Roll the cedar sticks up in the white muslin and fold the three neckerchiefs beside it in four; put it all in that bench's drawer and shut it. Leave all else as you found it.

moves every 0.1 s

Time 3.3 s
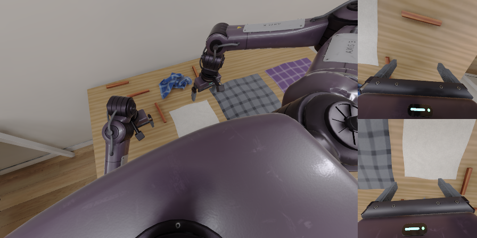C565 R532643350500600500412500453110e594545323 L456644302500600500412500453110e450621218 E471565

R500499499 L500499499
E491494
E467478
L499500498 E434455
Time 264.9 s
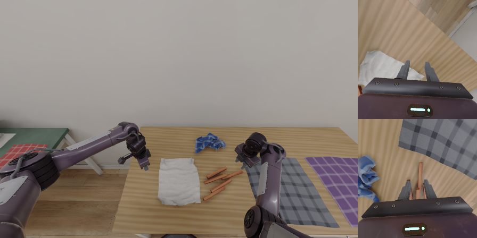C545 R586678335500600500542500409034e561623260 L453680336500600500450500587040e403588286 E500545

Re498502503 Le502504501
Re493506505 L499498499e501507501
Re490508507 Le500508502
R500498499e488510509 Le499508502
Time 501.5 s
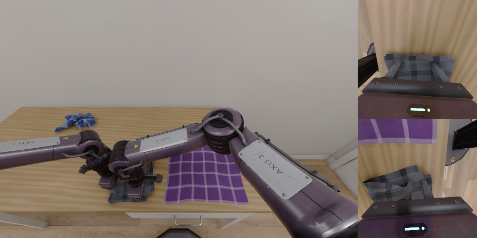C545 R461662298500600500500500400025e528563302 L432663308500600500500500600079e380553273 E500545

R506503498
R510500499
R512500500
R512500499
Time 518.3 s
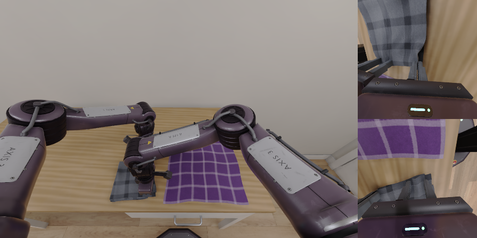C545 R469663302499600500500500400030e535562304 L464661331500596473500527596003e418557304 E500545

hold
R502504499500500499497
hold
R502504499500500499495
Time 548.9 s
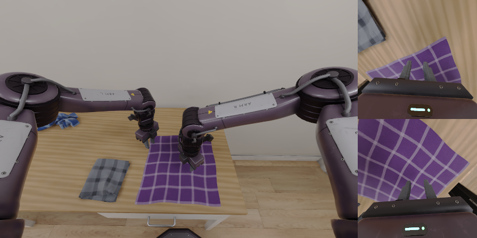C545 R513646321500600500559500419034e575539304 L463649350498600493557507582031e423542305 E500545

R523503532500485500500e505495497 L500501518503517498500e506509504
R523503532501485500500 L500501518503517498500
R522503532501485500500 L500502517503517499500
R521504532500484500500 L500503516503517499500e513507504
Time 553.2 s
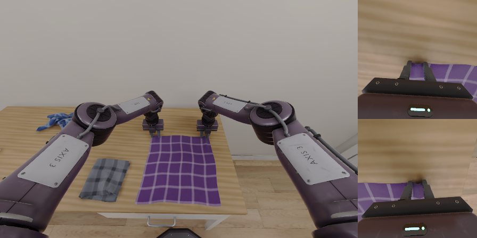C545 R539663373500600500600500499026e561562307 L466664375500600500600500499028e445563308 E500545

R498501497500500500495 L503502497
R497501497 L503502496500500500495
R498501497500500500495 L503502496
R498501497 L503502497500500500495
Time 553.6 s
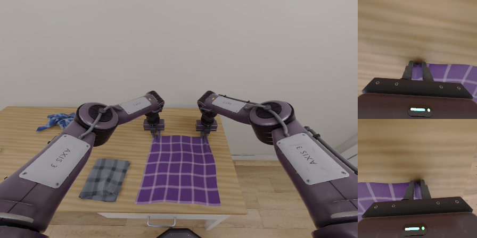C545 R538663373500600501600500499016e560562307 L467664375500600500600500499023e446563308 E500545

R498501498499500500495 L503502497
R497501498 L502502496500500500495
R497501497500500500497 L502502496
L501502496499500500497
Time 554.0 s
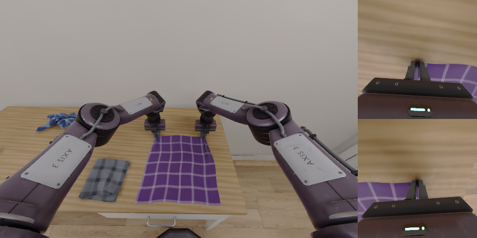C545 R537663373500600500600500499007e559562307 L469664375500600500600500499010e447563307 E500545

R500501497500500500497
L500502496500500500497
hold
L498502497500500500497
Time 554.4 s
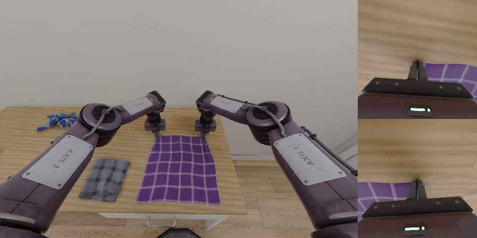C545 R537663373500600500600500499003e558562307 L469664375500600500600500499004e448564307 E500545

hold
hold
R501497495501500500500 L498498494501500501500
R501490493502500500500 L498491491502500501500
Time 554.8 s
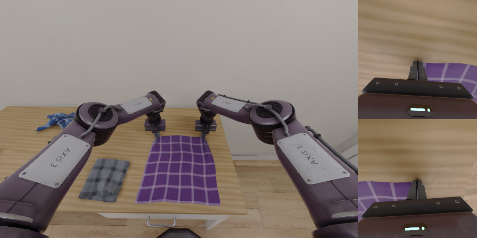C545 R537663371500600501600500499003e560561306 L469663373500600501600500499003e446563307 E500545

R500481490505501500500 L498482488505500500505
R500474485508501500500 L498474485507500500500e457482498
R500471481511500500500 L498470481510500500500e453485493
R499471480513500499500e537479489 L498470479513500500500
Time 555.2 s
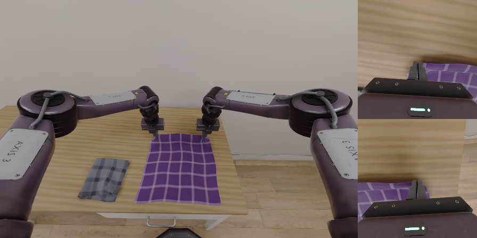C545 R537650365500599515600500498003e578551304 L468651367500599515600500499003e426553306 E500545

R498471480514500499500e532479487 L499471480515500500500
R498472479514500500500e529482486 L499472480515500500500
R499473479514500500500 L499473479514500500500
R499472481514500500500 L499472481514500500500
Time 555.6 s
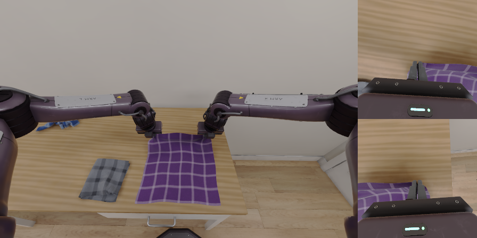C545 R536640358501594534600500498003e593544297 L468640360500594534600500499003e409546300 E500545

R499474481513500500500 L499474481513500500500
R499476482513499500500 L499476483512500500500
R499482486510499500500 L499482487509500500500
R500489491505500500500 L500489492506501500500
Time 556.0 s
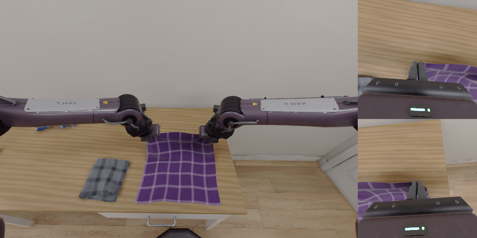C545 R535630351500585552600500499003e600540292 L467630353501586552600500499003e401542295 E500545

R500495497502501500500 L500495496
L499499499501500500500
R500500499
hold
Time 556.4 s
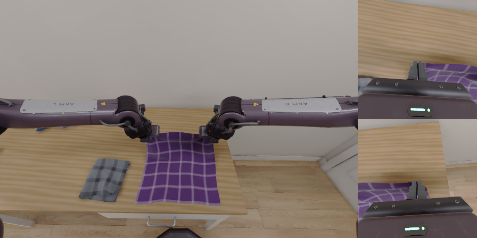C545 R536629350500585553600500498003e600540292 L467629352501585553600499498003e400542294 E500545

L500499498
hold
L501499500
hold
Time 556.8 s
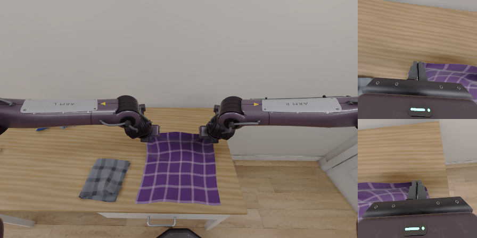C545 R536629350500585553600500498003e600540292 L467629352501585553600500498003e400542294 E500545

hold
hold
hold
L500499499 B498500500
B489500500
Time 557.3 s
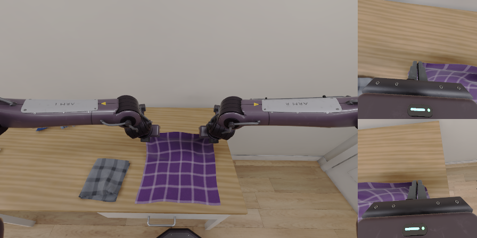C545 R536629350501585553600500498003e600540291 L467629352501585553600500498003e400542294 E500545

B474500500
B462500500
B459500500
B465501501
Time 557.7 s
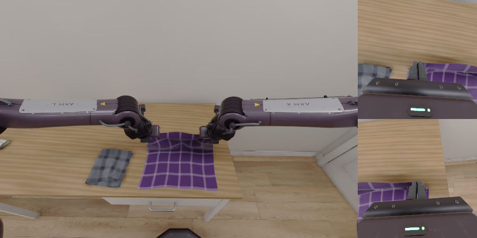C545 R536628350500585553600500498003e601540295 L467628352501584554600500498003e400542297 E500545

B479501501
hold
hold
hold
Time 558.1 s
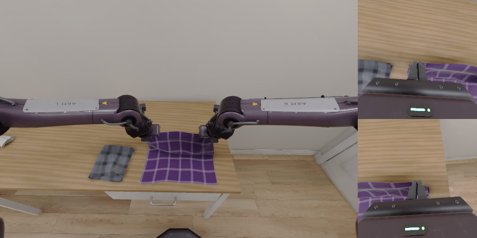C545 R536629351501585553600500498003e600540293 L467630354501585553600500498003e401542295 E500545

hold
hold
hold
hold
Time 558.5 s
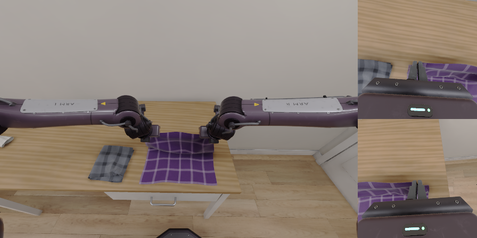C545 R536628350500585553600500498003e600540292 L467629353501585553600500498003e400542295 E500545

hold
hold
hold
hold
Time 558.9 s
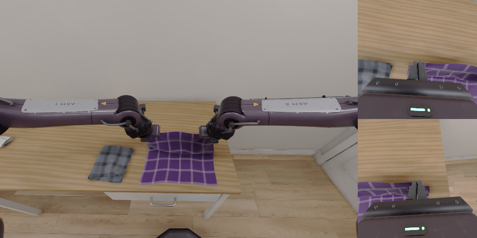C545 R536629350501585553600500498003e600540291 L467629352501585553600500498003e401542294 E500545

hold
R500502495502500500500 L500502495502500500500
R500506492505500500500 L500506492505500500500
R500511486508500500500 L500511487508500500500
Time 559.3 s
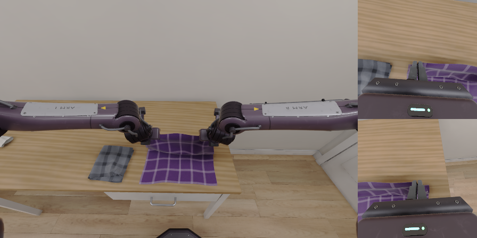C545 R536631348501582557600500498003e601541291 L467631350501582557600500498003e400543294 E500545

R499514481510500500500 L500514482510500500500
R500516479511500500500 L500516479511500500500
R500517479512500500500 L500517479511500500500
R500518478511500499500 L500517479511500500500
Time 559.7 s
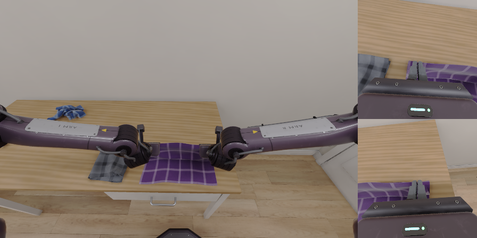C545 R535639339501571570600500498003e602547292 L467639342501571570600500498003e398549293 E500545

R499517478510500499500e492509506 L500517479511500500500e505508504
R499517478509500500500 L500517478510500500500e512500509
R499517477508500500500 L500517478508500500500e521495515
R500516477507500500500 L500517478507500500500e531494518
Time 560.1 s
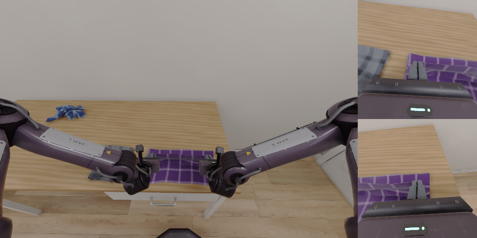C545 R535647330501561579600500498003e597550296 L467647332501561579600500499003e403550297 E500545

R500516479506500500500 L499516479506500500500e536496520
R500516480506500500500 L498516480505500501500e539506519
R499515481505500500500 L499515482504500501500e533517514
R499512484504500500500e483520506 L500512485504500500500e519521507
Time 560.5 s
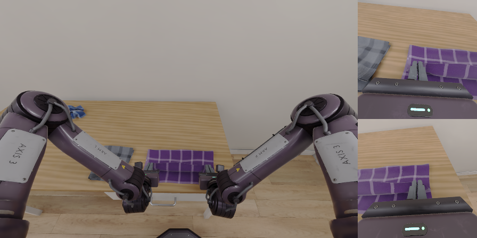C545 R535654321501555584600500498003e583554302 L466654324501555583600500498003e419553305 E500545

R499509487503500500500e490519503 L499509488e508518502
R499504492e495510501 L499505492502500500500e504510501
L500501496501500500500e502503500
R500500499 Le501500500
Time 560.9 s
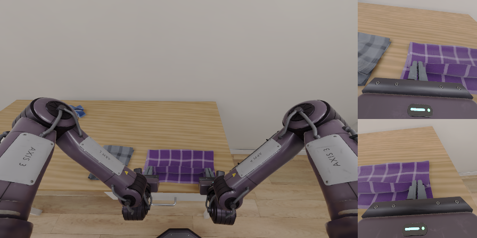C545 R535655319501553585600500499003e581559303 L466655322501553585600500498003e422558305 E500545

hold
hold
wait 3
R499500500
hold
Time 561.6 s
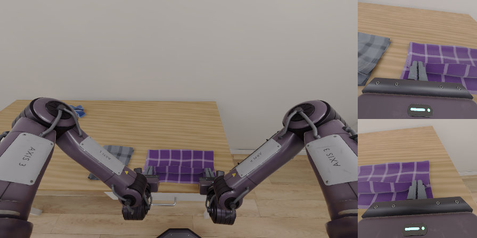C545 R534655319501553585600500498003e581559303 L466655322501553585600500498003e421558305 E500545

hold
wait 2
R501498497501500500500 L500498497501500500500
R501496496502500500500 L499496495502500500500
R501496495503500500500 L499496495503500500500
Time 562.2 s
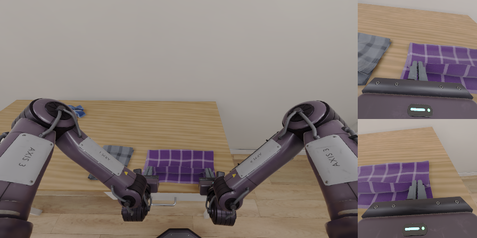C545 R535655318501552585600500499003e581559303 L466655321501552585600500498003e421558305 E500545

R501496496 L499496495
R501497498501500500500 L499498496501500500500
hold
hold
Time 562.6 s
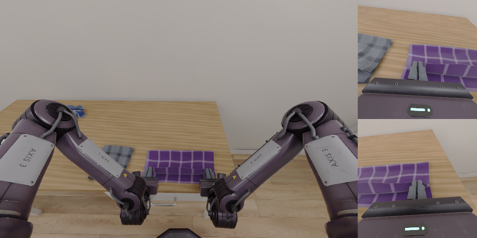C545 R535654318501550586600500499003e581560303 L466654320502550586600500498003e421559305 E500545

hold
R500500499
hold
hold
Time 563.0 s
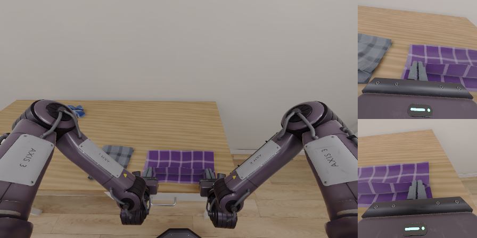C545 R535654318501550586600500499003e581560303 L466654320502550586600500498003e421559305 E500545

R502499498500500500506 L499499498500500500510
R503500497500500500515 L498500497500500500515e498505499
R503500496 L497500496e497506498
R503500495499500499521 L496500495499499501517e496502498
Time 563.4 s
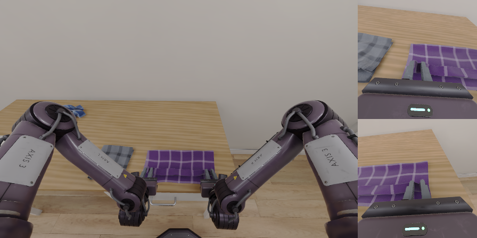C545 R536654317501550586600500499016e581559303 L465654319502550586600500498018e420560305 E500545

R502500495e504502498 L497499496e498500499
R502500496 L498500497e500501500
L499500497e500501500
R500499498499500500500 L500499498499500500500
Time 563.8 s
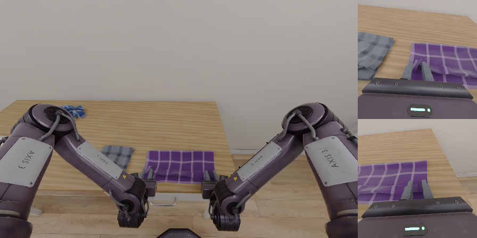C545 R536654316501551586600500499024e581561303 L464654318501551586600500499024e419561304 E500545

R501498495498500500500 L499498495498500500500
R502496491496500500503 L498496491496500500503e491499497
R503495488494500500500e517501493 L497495487494500500500e487498495
R503495487493500500506e520503491 L497495485493500500506e487495495
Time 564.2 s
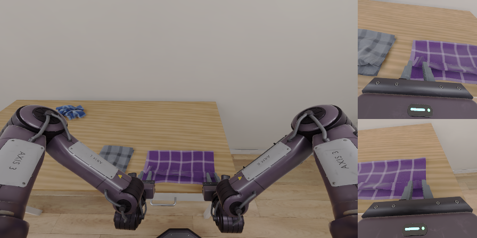C545 R538653312501558582600500499024e587561301 L463653314501558582600500499030e415561302 E500545

R503495488493501500500e520499490 L497494487493500500500e486491495
R503494492492500500510e520496490 L497494491492500500504e487487494
R502493497490500500500e521492489 L498494497490500500500e487483495
R501493501489500500505e522489487 L499493501489500500504
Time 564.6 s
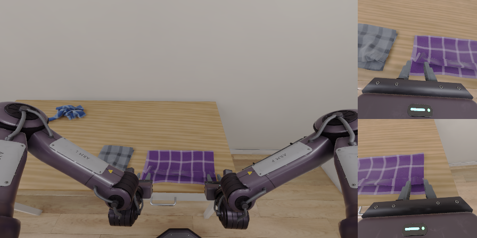C545 R539650309501569573600500499039e596559296 L462650312501568573600500498038e408556300 E500545

R500493503488500500500e522493485 L500492502488500500500
R500493503488500500504e520498485 L500493501488500500505e484483490
R500492502489500500500 L500492501488500500500e478491486
R500492502489500500504 L500492501488500500504e479498484
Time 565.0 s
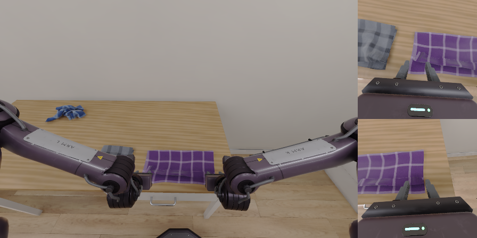C545 R539647311501580559600500499047e604558290 L461647313501581559600500498047e400549295 E500545

R500492503489500500500 L499492502489500500500e481501486
R500493504488500500505 L499493502489499500505e487502489
R500494504488499500500 L500494503488498499500
R501495505488496499506 L500495505488496499505
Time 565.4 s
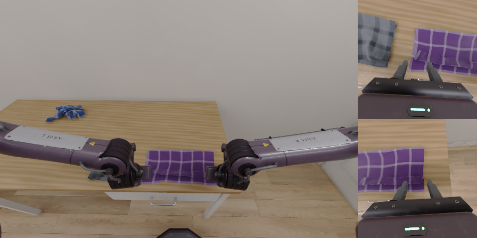C545 R539645313500590544600500501057e607552288 L461644314501590544600499500057e395548290 E500545

R500498507489492498500 L500497508489491498500
R499501509489488497505 L502501509490487497506
R499502510490486497500 L502502510490486497500
R499502510490485497506 L502503511490486497505
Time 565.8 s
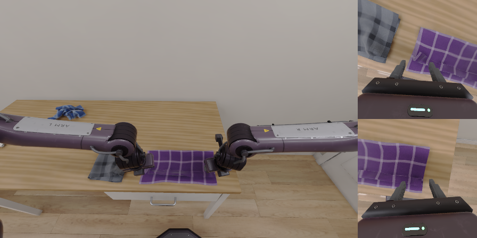C545 R539645317498596528598497520068e608550287 L462645319497596528598497520068e397547292 E500545

R499502510490486497500 L502503511490486497500
R499502510490486497505 L502502510490486497506
R500502509490486497500 L502502510490486497500
R500502509491486497505 L503502511491486497505
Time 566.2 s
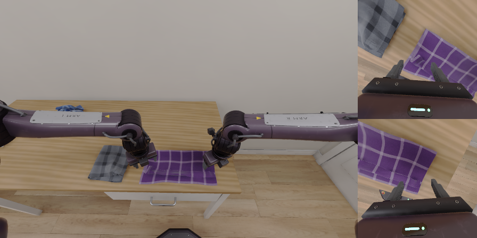C545 R539646322498599512591497541078e605548290 L463646324497599512591497541079e400548294 E500545

R500502509491487497500 L502502510491487497500
R500502508492488498500 L502501508492488497500
R500501506494492498500 L501501505494491498500
R500500503496495499500 L501500503496495499500
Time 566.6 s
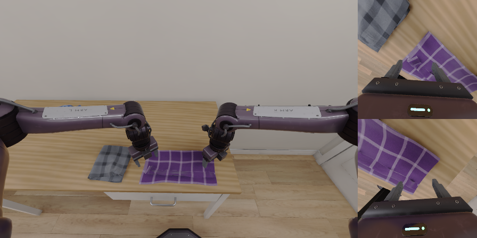C545 R539647325500600500583500555079e599548294 L464647327500600501583500555079e403550296 E500545

hold
L500499499500499500500
L500500499
hold
hold
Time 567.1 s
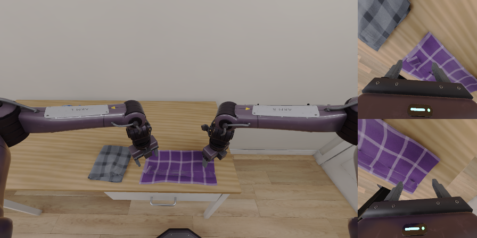C545 R539647326500600500583500556079e598548294 L464647328500600500582500557079e403550297 E500545

hold
R501500501500498499500 L500500501500498500500
R502501503500495499495 L499500503500495500495
R502502507500490500500 L499501507500491500500
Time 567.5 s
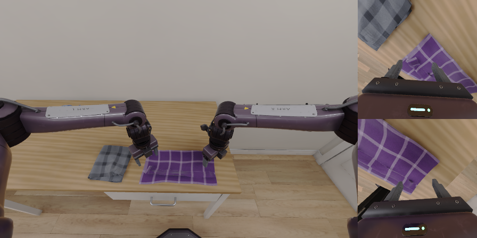C545 R539648327500600500579500561078e598548295 L464648329500600500579500561079e403551297 E500545

R503502511500486500500 L498503511500487500500e507501504
R504503514500484500495 L498504513501484500495
R505504514501483500500 L498503514501482500500
R505504513501482500495 L498503513500482500495
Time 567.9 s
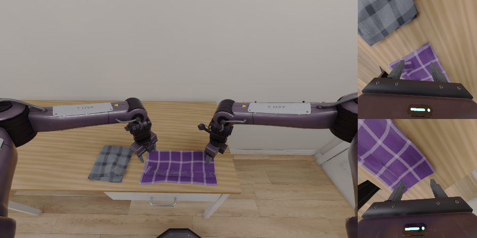C545 R541650333500600500562500579063e596547296 L463650335500600500561500579064e405552298 E500545

R504503514500482500500e491495505 L498504513500483500500
R504503514500483500495 L498504514500483500495
R504503515500483500500 L497503514500482500500
R505504514500483500495 L498504512500483500495
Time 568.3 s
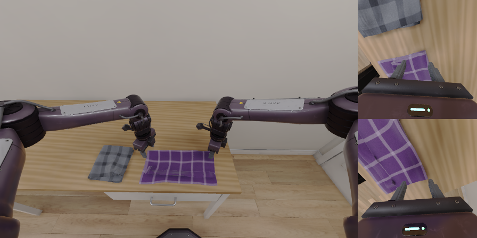C545 R543651340500600500538500593053e593545297 L462651342500600499538501593054e408554299 E500545

R504505511500484500500 L498505511500484500500
R503505508499487501495 L499505508500486500495
R502506505499489501500 L499506505499489500500
R501507503499490500495 L499506503499491501495
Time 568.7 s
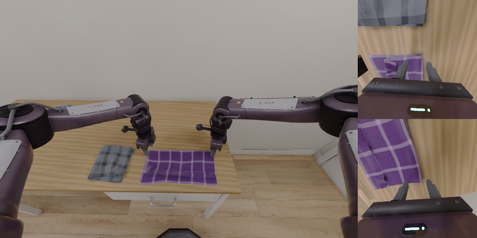C545 R544654344500600498519502598043e590546299 L462654345500600498519502598044e410557300 E500545

R501507502499491500500 L499506502499491501500
R501507502499491500495 L499507502499491500495
R501506502499491500500 L499507502499491500500
R500505501499493500495 L500505501499493500495
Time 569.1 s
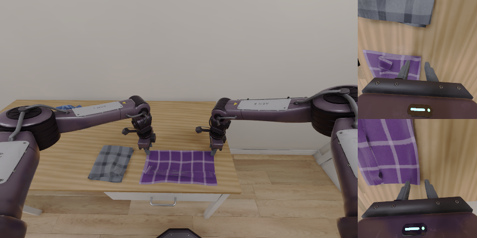C545 R545658345500600496505504600034e587547300 L461658347500600496505504600034e412560301 E500545

R500504500499495500500 L500503500499495500500
L499501500500497500500
R501499499500499500500 L500500499
hold
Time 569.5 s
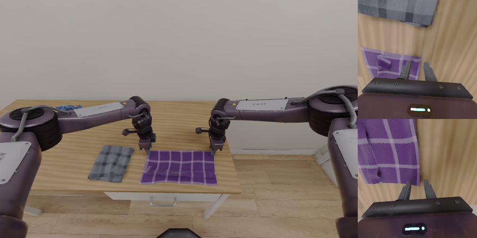C545 R545658346500600495501505600033e586548301 L461658347500600496501504600034e413561301 E500545

R500499499 L500499499
R500500499
R500503498 L499502498
R500505497 L499506497
R500506497 L499507497
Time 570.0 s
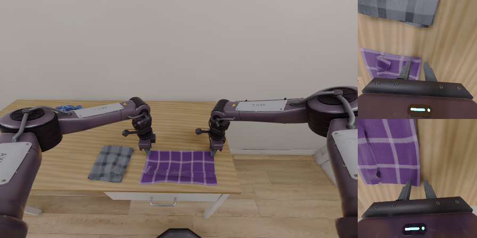C545 R545660345500600495501505600033e586548301 L461659347500600496502504600034e413561301 E500545

R500506497 L500506497
R500505498 L500505497
R500504498 L500504498e506500503
R500503499 L500503499
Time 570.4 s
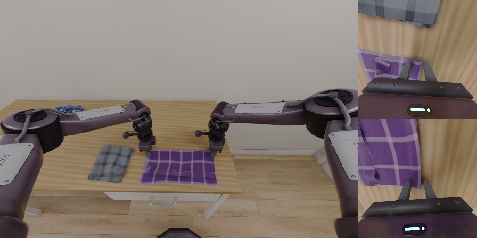C545 R545663345500600495501505600033e585550301 L461663346500600496502504600034e414562301 E500545

L500502499
R500500499
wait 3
R500500499500500500495 L500500499500500500495
R500500498 L500500498
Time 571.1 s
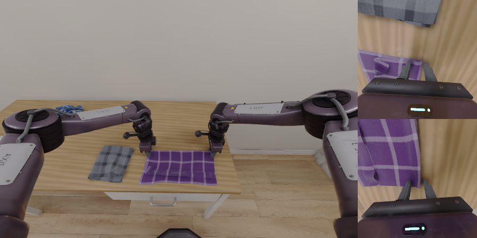C545 R545663345500600495501505600034e585550302 L461663346500600496502504600034e414563302 E500545

hold
R500500497 L500500497
L500500497500500500495
R500500498501500500495
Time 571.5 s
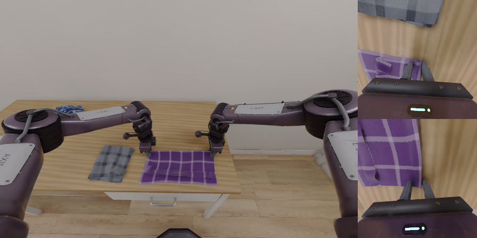C545 R545663344500600495501505600024e585550302 L461663346500600495502505600024e413563301 E500545

R500500498 L500500498500500500495
R500500498500500500495
L500500498500500500495
R500500499500500500495
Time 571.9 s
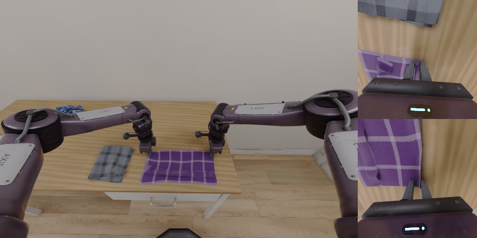C545 R545663344500600496501504600014e586550301 L461663345500600495502505600016e413563301 E500545

L499500499500500500495
R500500498500500500496
L500501498500500500497
R500501498500500500497
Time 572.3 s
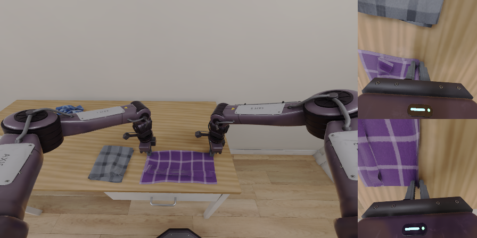C545 R545663344500600496501504600008e586550301 L461663346500600495502505600011e413563301 E500545

L499501498500500500497
R501500498500500500497
L499501498500500500497
L499501498500500500505
